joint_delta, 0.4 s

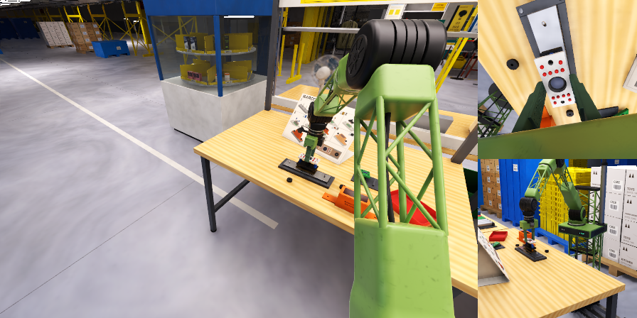R joints -13 41 90 0 49 -60, 901 188 94, 0 0 -100, 95 -30 0, 43. Torso joints 608. Base. Camera 22 226 666, 76 29 -58, 35 -93 0

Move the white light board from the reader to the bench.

R506490454500556494496 B500500500
